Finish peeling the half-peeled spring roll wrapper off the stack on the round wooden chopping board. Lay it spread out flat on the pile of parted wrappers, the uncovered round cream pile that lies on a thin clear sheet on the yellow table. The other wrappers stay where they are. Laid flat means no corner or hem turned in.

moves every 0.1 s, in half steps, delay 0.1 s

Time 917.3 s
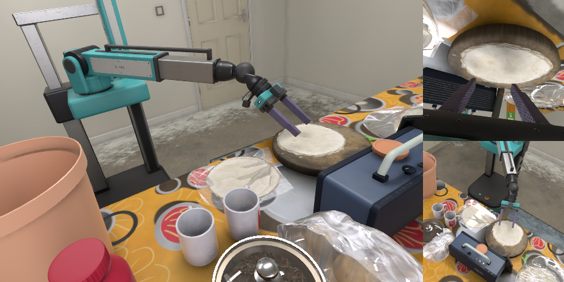C530 R568599433560562450564500577084e503554478

R467486464505532505505
R464490460505534503500
R464492460505536505500
R463496463507536504500
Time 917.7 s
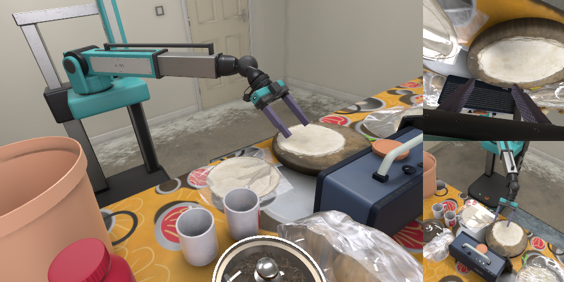C530 R562597427548565441578499563089e505550477

R463496463507538504500
R461498463505538505500
R461500463505536505500
R459504466505534505500
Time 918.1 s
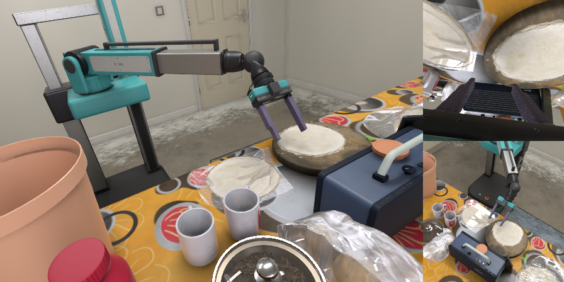C530 R553596418527570434593499537089e510546474

R460506468505532505500
R463506471505528505500
R466506474505524503500
R471508477505520503500
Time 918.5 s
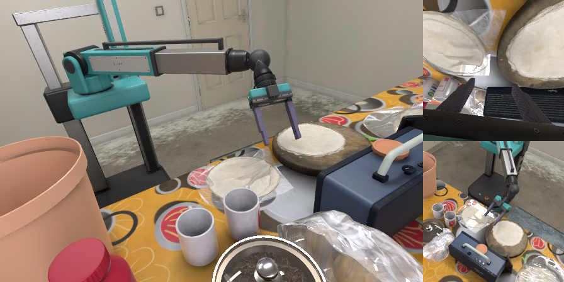C530 R545597411510573433599500516089e514545469

R474508480503514503500
R477508484501510502500
R479506485500506500500
R484506488
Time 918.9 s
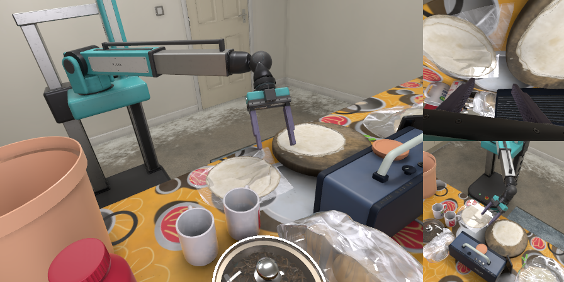C530 R540599408503575433600501506089e515546465

R489504491
hold
hold
R500500500
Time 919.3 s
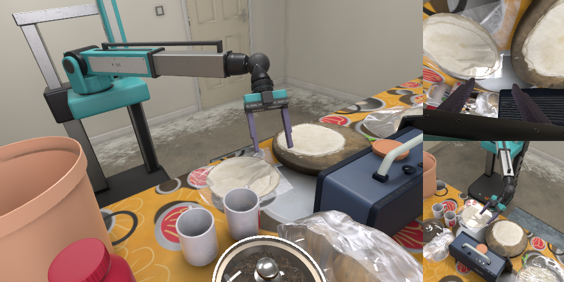C530 R538600406503575434600501505089e513546463

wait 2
R500500500502502499500
R498500499502504499500
R496500499502506499500
R496500499502506499500
R496498499503506497500
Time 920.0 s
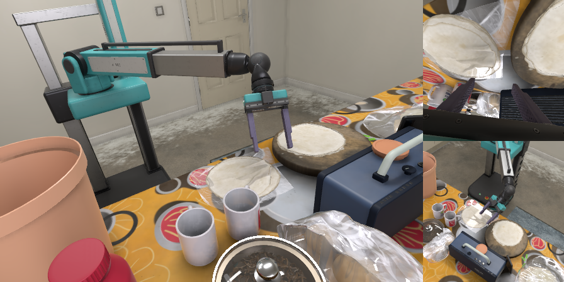C530 R537600406502575434600501503089e513546462

R495498497505506496500
R495500497505508496500
R495500497505510496497
R493500498505510496500
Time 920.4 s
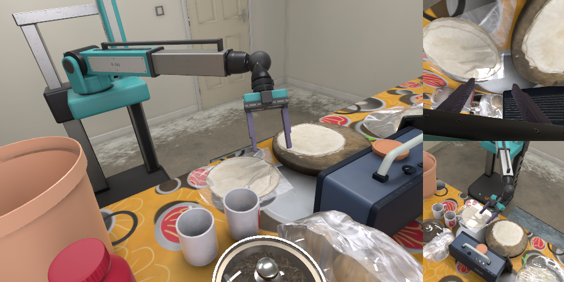C530 R536599406500577437600498498089e514545461

R493500496505512496500
R493500496507514496500
R493500498509514495494
R493500498509516495500
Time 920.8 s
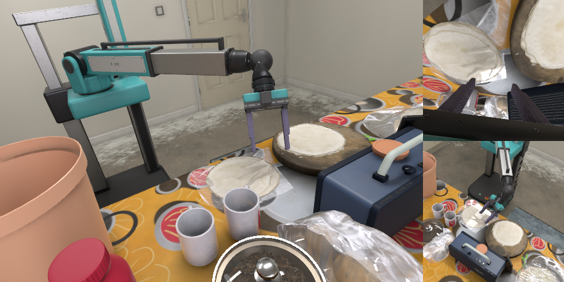C530 R535600405497580440599496489086e515543458

R493502498509518493496
R493502496510520493500
R493502496510522493495
R491502496512522492500
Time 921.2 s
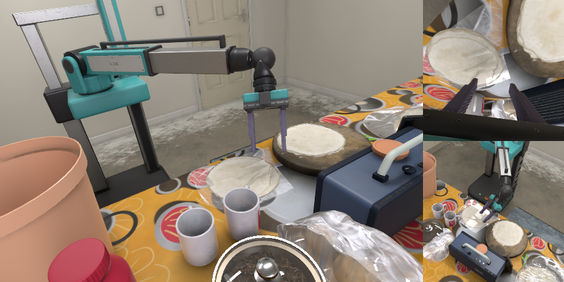C530 R533600405494584446597492477076e516541454

R491504498512524492495
R491504498514526490500
R493504498514528490494
R491506498516528489500
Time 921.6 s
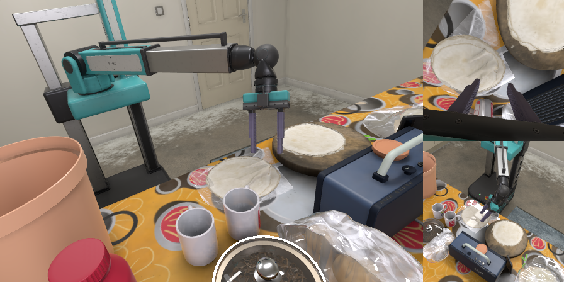C530 R532600404490589455591489459066e517538447

R491506496516530489494
R493506498516530489500
R493506498518532489495
R493506498518532489500
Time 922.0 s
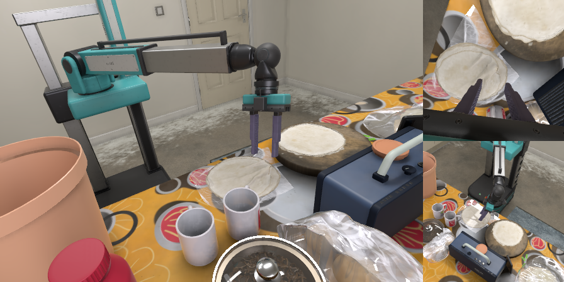C530 R530602404489594467579488440054e516536439

R494508500518532489496
R496510499516530489500
R496510499516528489500
R496510499514526490500
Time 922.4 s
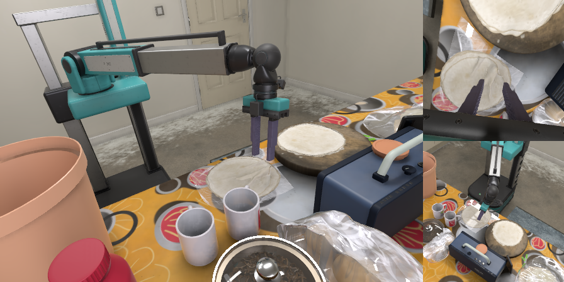C530 R529603403491598481562491422045e514535430

R496508499512524492500
R496508501512522492500
R499508502510520493497
R498510501509518493500
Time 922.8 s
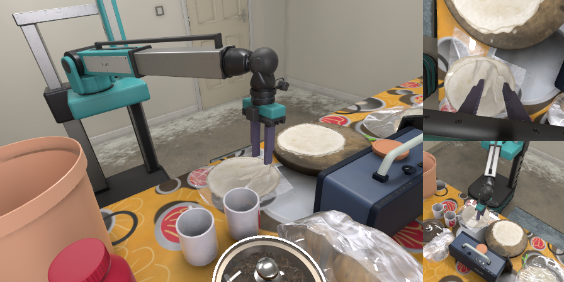C530 R528605403495600492547495412045e511536423

R499508498509514493500
R500508500507512496500
R500508500505510496500
R498508501503506497500
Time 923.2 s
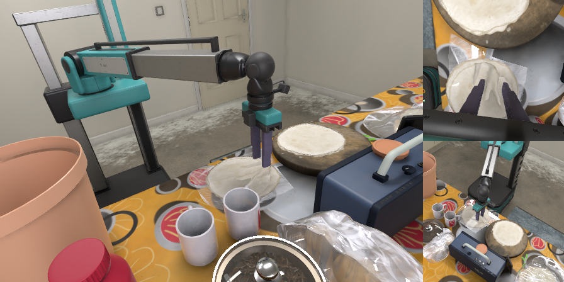C530 R528607403499600498536499407042e509537419

R498508499
R500508500
R500508500
R500506500
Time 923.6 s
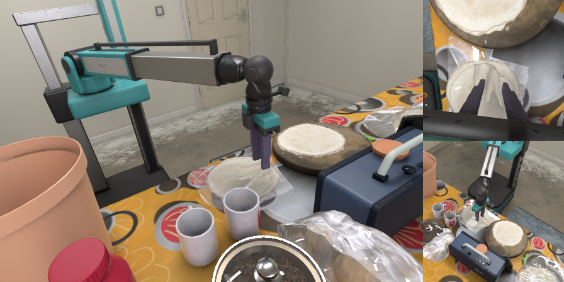C530 R527609403500600500534500406042e508539419

R499506498
R499506498
R498506501
R498504501
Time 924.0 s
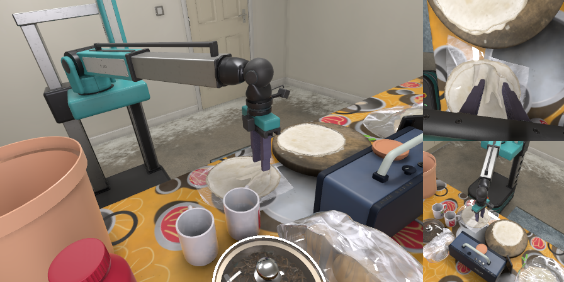C530 R527610403500600500534500406042e508540418

R500504500500502500500
R500504500
R500504500
hold
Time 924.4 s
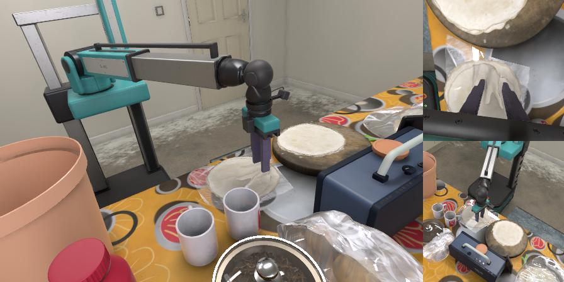C530 R527611403500600500533500406042e508541418

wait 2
R500500500
R500502500
hold
R500502500
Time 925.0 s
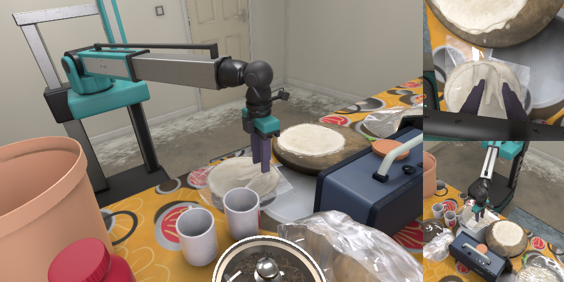C530 R527612403500600500533500406042e508541418

hold
hold
R500500500
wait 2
R496510499500502500500
R493520498500504500500
R493524498500504500500
